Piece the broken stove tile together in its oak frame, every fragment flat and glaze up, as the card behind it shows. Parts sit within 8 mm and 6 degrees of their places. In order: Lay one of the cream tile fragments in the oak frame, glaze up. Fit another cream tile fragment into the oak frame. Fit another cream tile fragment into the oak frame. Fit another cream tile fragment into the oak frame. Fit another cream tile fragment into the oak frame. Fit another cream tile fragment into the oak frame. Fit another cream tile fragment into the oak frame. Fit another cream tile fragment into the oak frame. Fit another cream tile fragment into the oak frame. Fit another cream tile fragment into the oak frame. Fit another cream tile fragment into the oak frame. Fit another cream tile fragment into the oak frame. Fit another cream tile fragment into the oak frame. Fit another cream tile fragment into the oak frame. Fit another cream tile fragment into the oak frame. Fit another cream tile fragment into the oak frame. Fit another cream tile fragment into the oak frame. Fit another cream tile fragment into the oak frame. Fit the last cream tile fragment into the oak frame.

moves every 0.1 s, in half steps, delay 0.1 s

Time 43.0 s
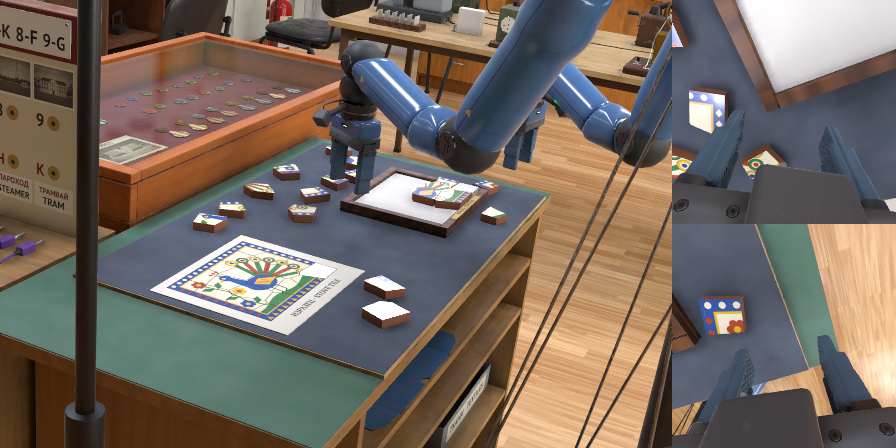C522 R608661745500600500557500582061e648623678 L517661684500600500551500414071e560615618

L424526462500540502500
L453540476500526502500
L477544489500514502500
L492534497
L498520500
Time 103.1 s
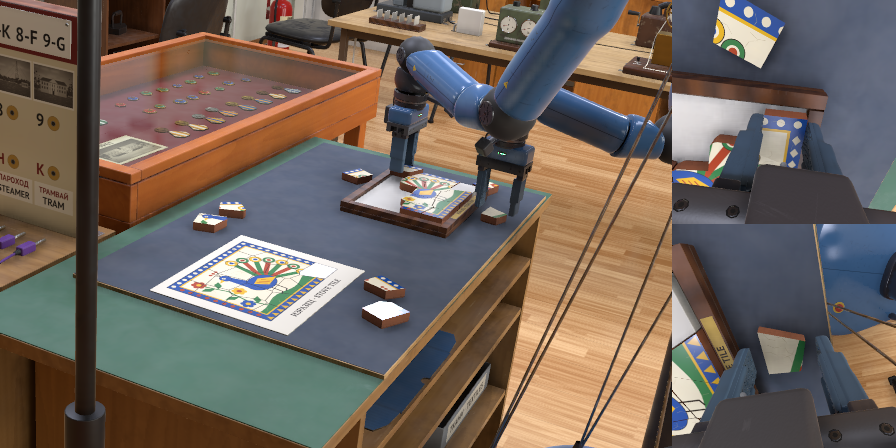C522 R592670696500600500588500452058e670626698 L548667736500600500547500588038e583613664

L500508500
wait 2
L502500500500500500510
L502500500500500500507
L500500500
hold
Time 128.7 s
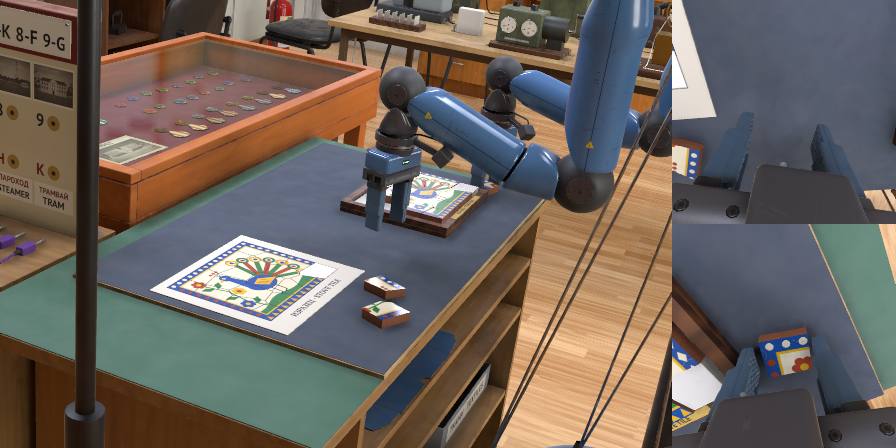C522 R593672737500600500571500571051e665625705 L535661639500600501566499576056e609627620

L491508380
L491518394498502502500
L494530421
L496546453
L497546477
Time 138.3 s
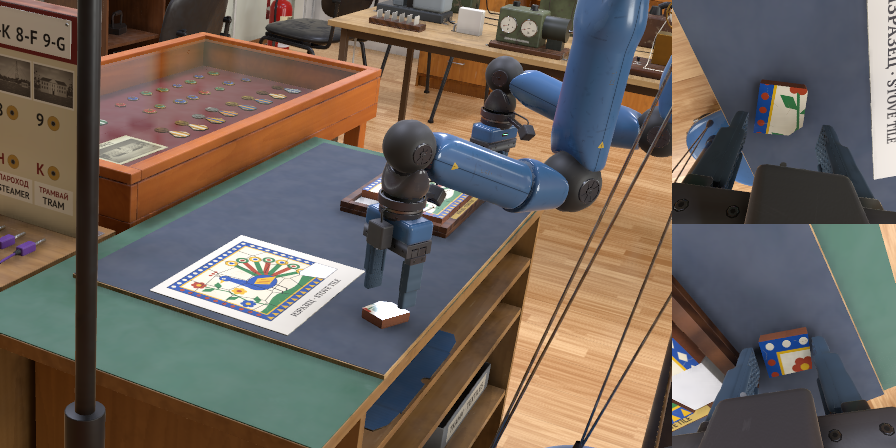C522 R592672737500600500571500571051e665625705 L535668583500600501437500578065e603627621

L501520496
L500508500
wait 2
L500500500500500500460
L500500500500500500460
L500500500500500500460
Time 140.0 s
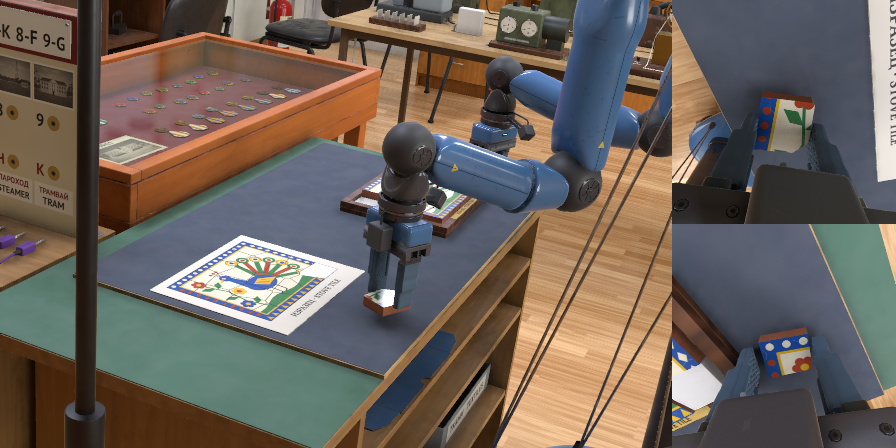C522 R592672737500600500571500571051e665625705 L535666584500600500439500579047e604627621

L506478612500534500500
L507490632500540500500
L508498644502542500500
L508502644502542500500
L508500642502544500500
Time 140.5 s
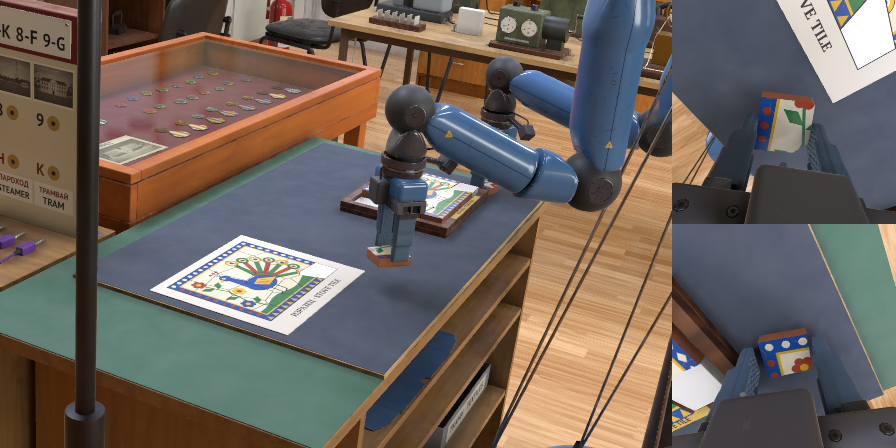C522 R593672737500600500571500571051e665625705 L537661615500600499466501594047e612627622

L508500644502544500500
L508500646504544499500
L508500646504544499500
L506500646502544500500
L506500646502542500500
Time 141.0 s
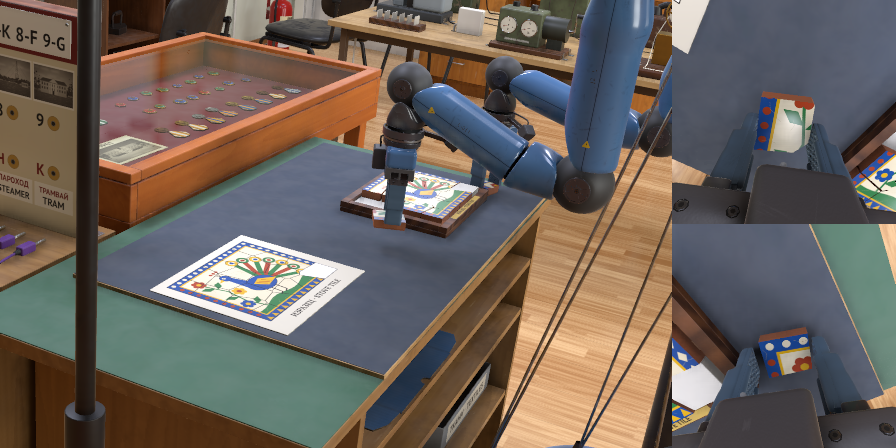C522 R592672737500600500571500571051e665625705 L539661654500600499507501600047e607627620

L507502634502538498500
L507504616502534498500
L504504583502526500500
L502504549502514500500
L499504520502506500500
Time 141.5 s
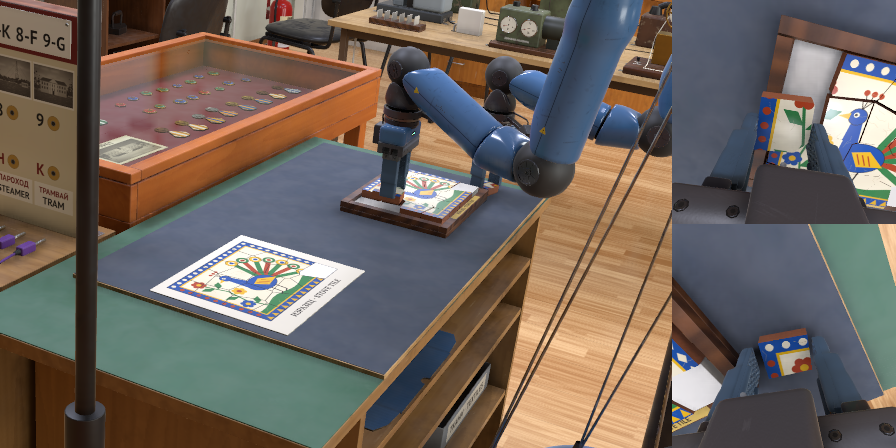C522 R592672737500600500571500571051e665625705 L540662686500600499539500592047e594626632

hold
L500498500
hold
R500500500500500500460
R500500500500500500460 L500502500
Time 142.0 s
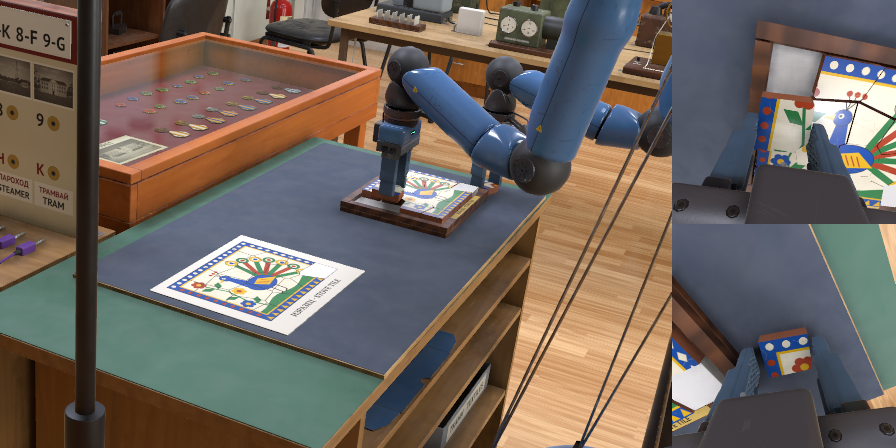C522 R593672737500600500571500571051e665625705 L541663689500600500542500591047e594625633

R500500500500500500460 L502506498500498500500
L502510498
L500510498
R500498500500500500490 L502510500
R500498500500500500490 L506510503
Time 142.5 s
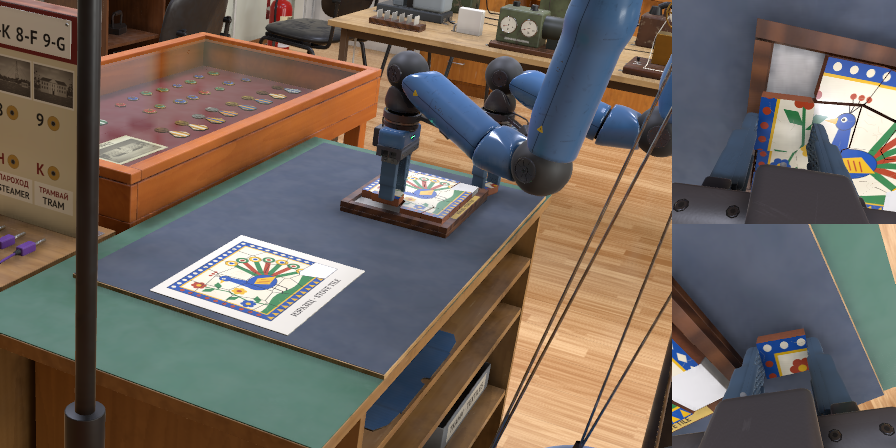C522 R592672737500600500571500571041e665625705 L541665689500600500541500591047e594626632

R500498500500500500490 L506508503
L506506503
L504506501506500499500
L502508498513500496500
L500506498513500494500
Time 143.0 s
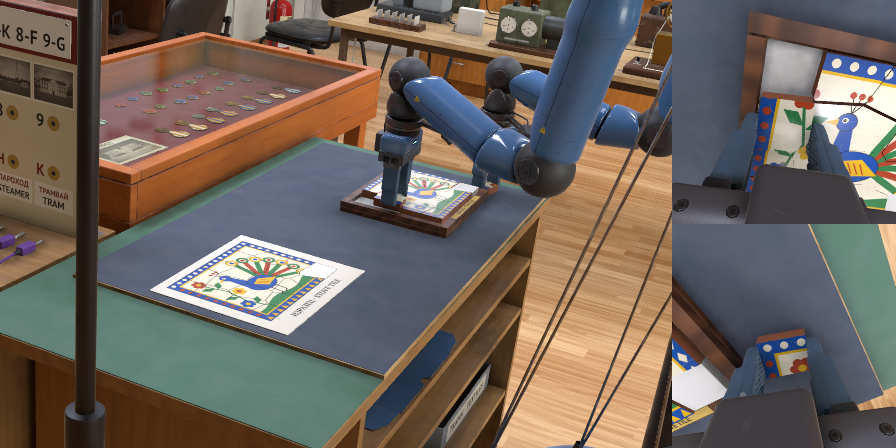C522 R592672737500600500571500571041e665625705 L542667689501600503541497591047e595626631

hold
hold
hold
L500500500500500500510
L500500498500500500506
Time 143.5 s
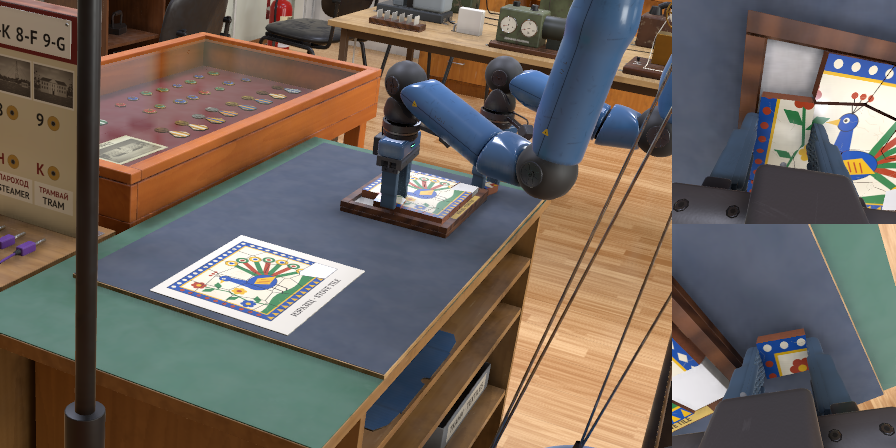C522 R592672737500600500571500571041e665625705 L542668689503600508541492591047e596626630

L500498498
hold
R500498500 L500496500498500502500
R500490500 L498490498489500505500
R498476498 L497482494485498506500
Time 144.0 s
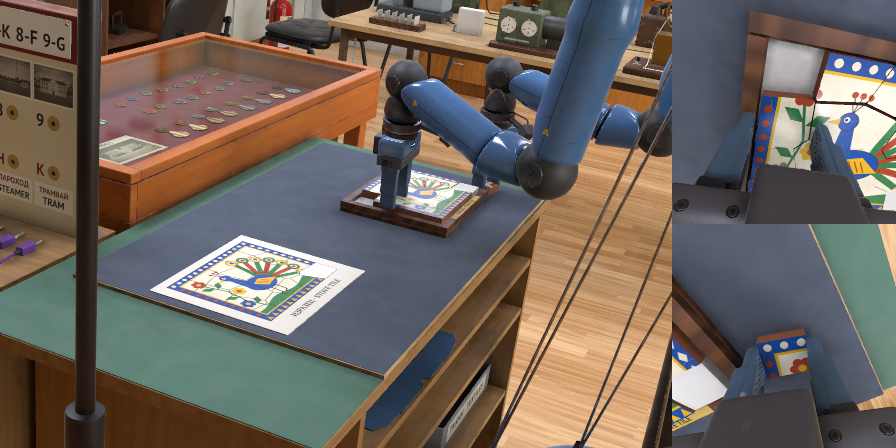C522 R592672737500600500571500571041e665625705 L542667689502600506541494591053e596626630

R493462493500498500500 L496472487489496505500
R478456485500496500500 L488468470498490502540
R454460468500492500500 L474480436500478500500
R430472451500490500500 L464492407500468498500
R411488438500486500500 L454498385500460500500
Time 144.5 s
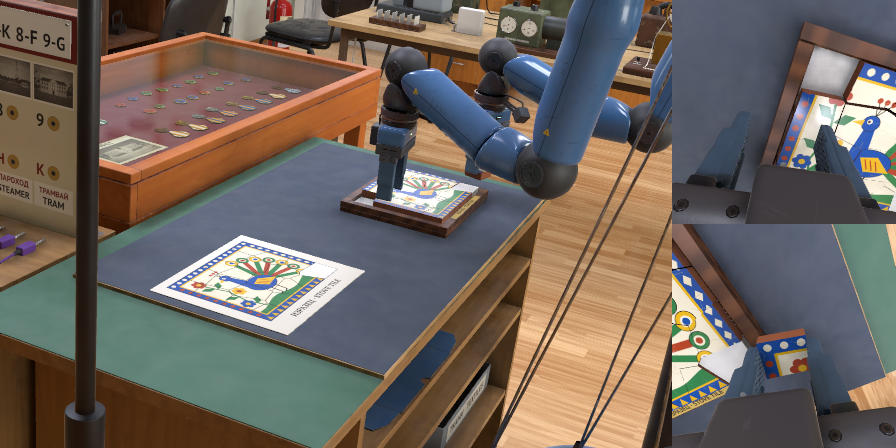C522 R585662732500600500568500574041e660624706 L538661678500600500529500596069e596626630

R402496433500484500500 L451500379500458500500
R400498431500484500500 L456500390498462500500
R400498431500484502500 L465500413498470500500
R400500433500484502500 L479500445498482502500
R400500433500484502500 L489500474498490502500
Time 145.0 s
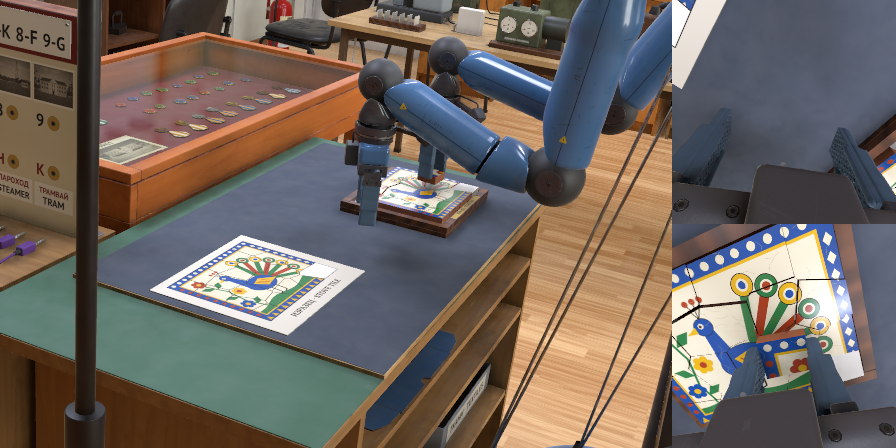C522 R558661713500600501556499583041e639617704 L527661651500600501497499600093e598627624

R400498433498486502500 L497500492
R403500435498486502500 L500500498500500500500
R415502443500486502500
R433504455500488502500
R459504473
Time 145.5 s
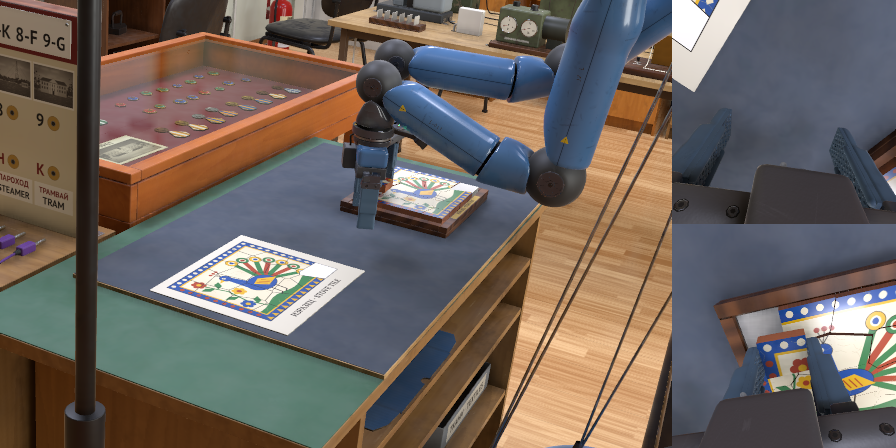C522 R533662696500600500544500590041e615599698 L526661649500600500494500600093e598627624

R481504488500498502500
R494502497
hold
hold
hold
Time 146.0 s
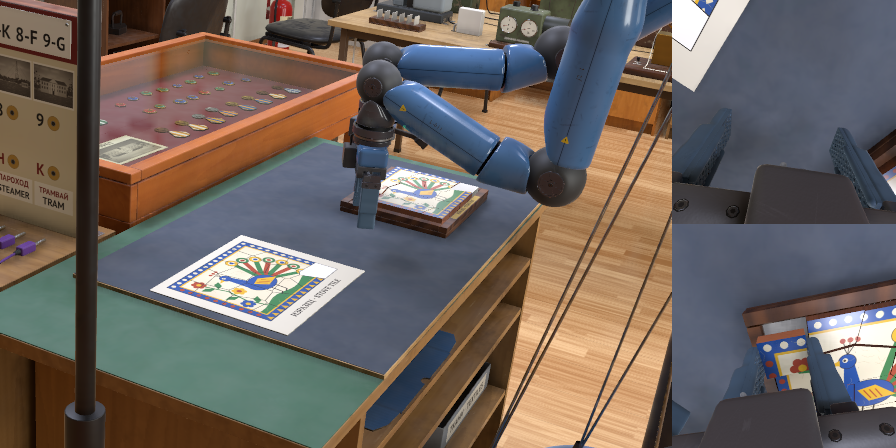C522 R529663693499600500543500590041e608592696 L526661649500600500494500600093e598627624

R500502500
R500504502500498500500
R500506502
R502508502
R502510502
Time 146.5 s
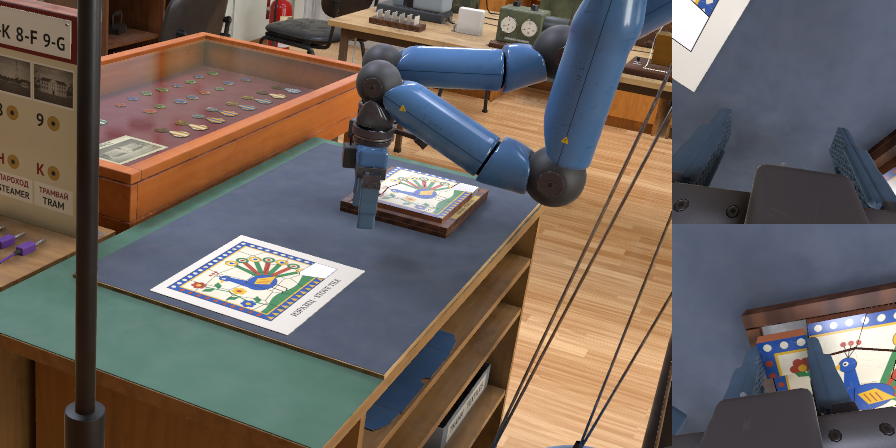C522 R529664694500600500542500591041e608591696 L526661649500600500494500600093e598627624

R502510500
R502508500
R504508501
R504508501504500499500
R502508498511500495500
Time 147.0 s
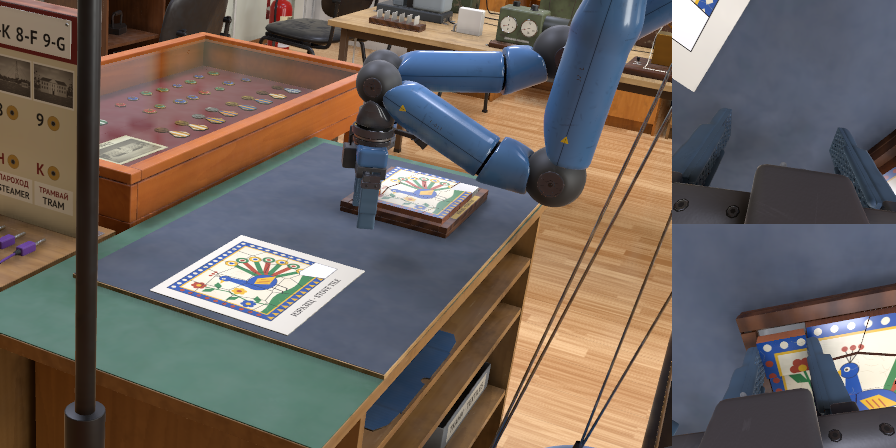C522 R530667694500600501542500591041e608592696 L526661649500600500494500600093e598627624

R498506498515500494500
R498502498513500496500
R500500498
hold
hold
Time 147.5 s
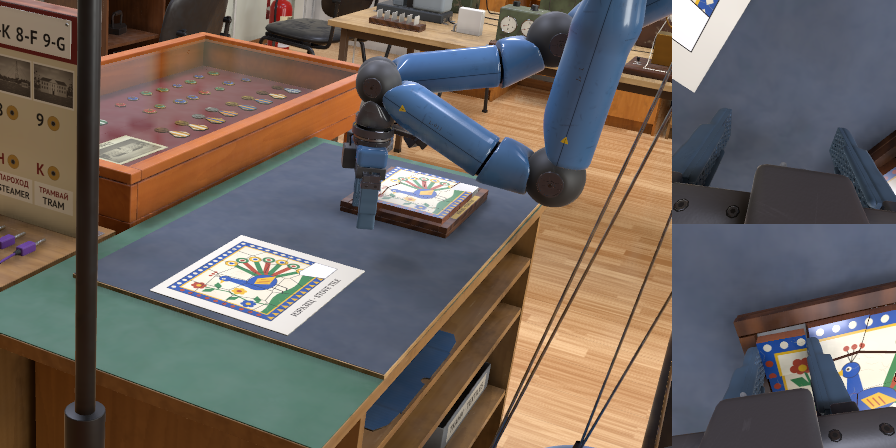C522 R530668693503599510542490590041e604585693 L526661649500600500494500600093e598627624

R500498500500500500510
R500500500500500500506
hold
hold
R500498500
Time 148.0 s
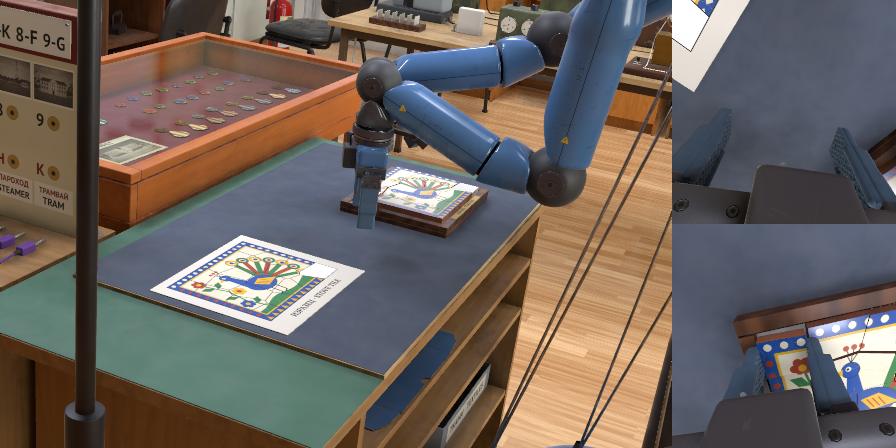C522 R530668693503600509542490590048e604585693 L526661649500600500494500600093e598627624

hold
hold
R500494498492500503500
R499488496483500506500
R506478499485500504500
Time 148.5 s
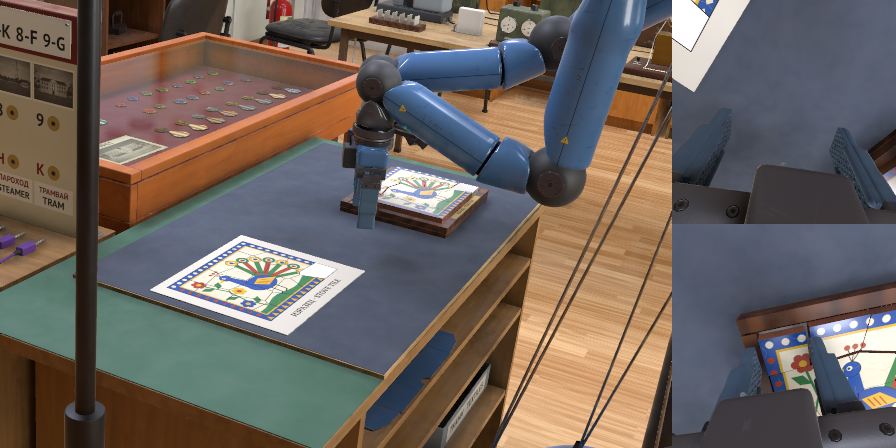C522 R530667693502600505542495591047e605587694 L526661649500600500494500600093e598627624

R516468502494500501540
R540474503498500500540 L500498500
R568488507500502500540
R593496510500504500540
R615498513500504500540
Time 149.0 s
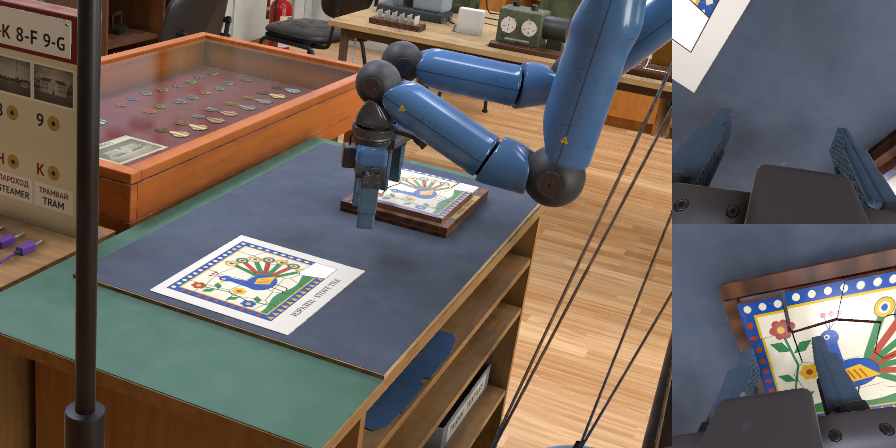C522 R540661694500600500543500590058e618602696 L526661649500600500494500600093e598627624

R629500516500504500528
R635502517500506498500
R639502516500506498500
R639502516500506498500
R637502515500506498500
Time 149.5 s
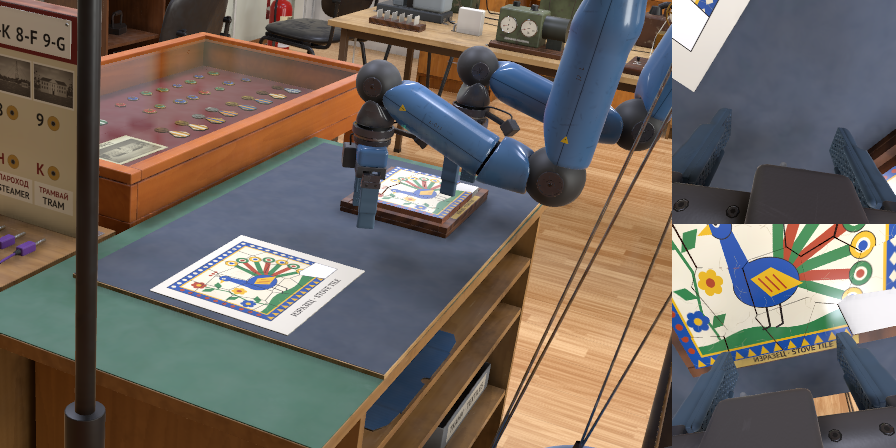C522 R576661698499600500547501588093e650622698 L526661649500600500494500600093e598627624

R637502515500506498500
R633502517
R617502515500504498500
R592502510500504498500
R556502505
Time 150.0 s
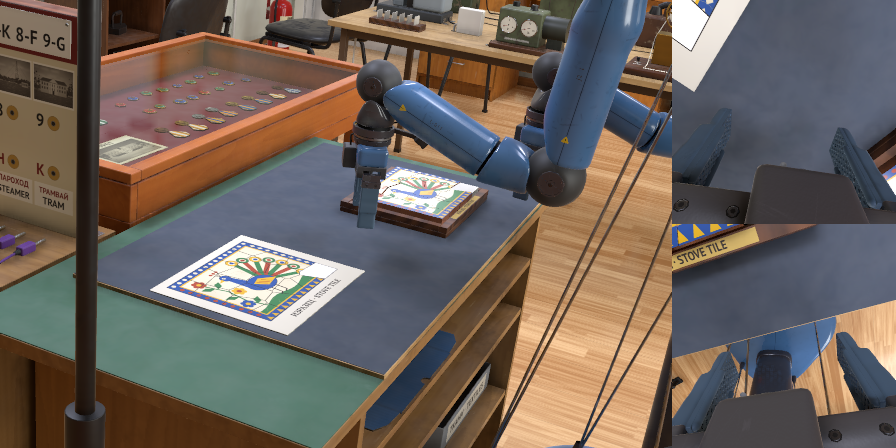C522 R610661702499600500551501586093e684627698 L526661649500600500494500600093e598627624

R526502503
R508502501
R502502500
hold
hold
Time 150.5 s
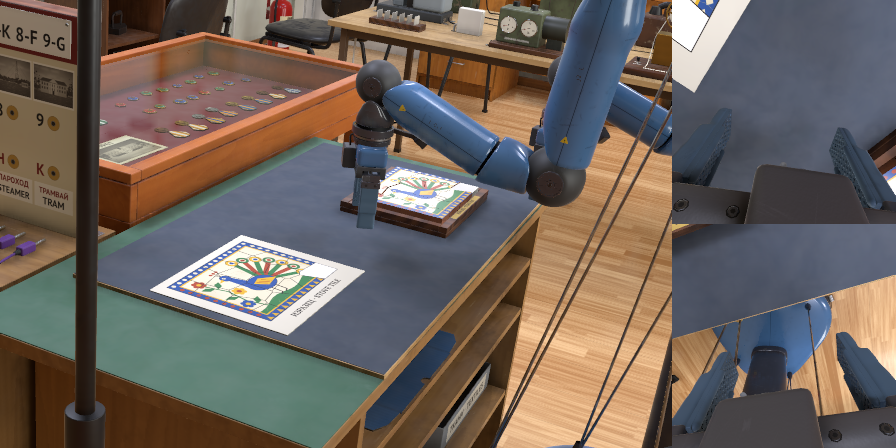C522 R615661703500600500551500586093e692626698 L526661649500600500494500600093e598627624

hold
hold
hold
hold
hold
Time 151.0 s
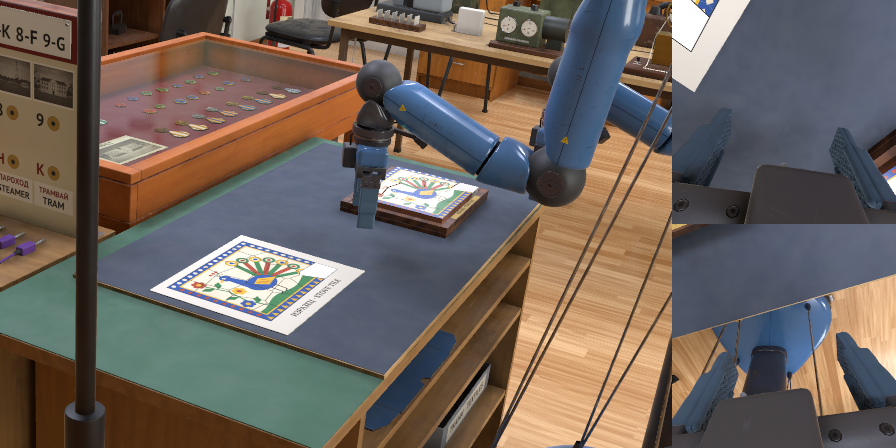C522 R616661703500600500551500586093e692626698 L526661649500600500494500600093e598627624

hold
hold
hold
hold
hold
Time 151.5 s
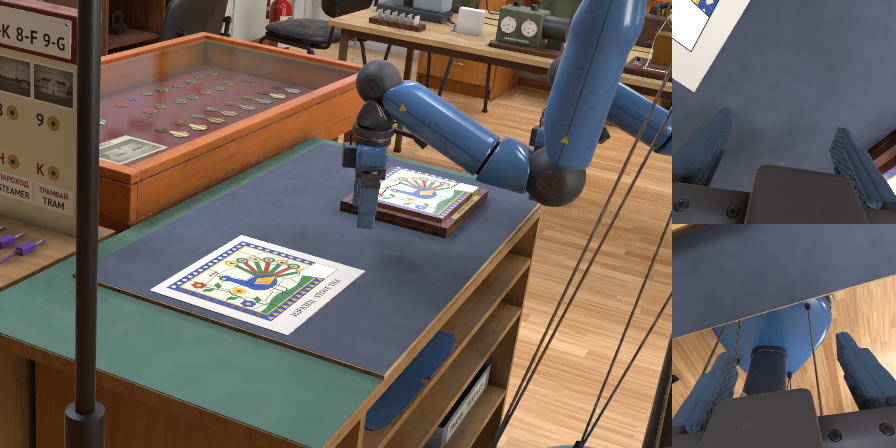C522 R616661703500600500551500586093e692626698 L526661649500600500494500600093e598627624

done
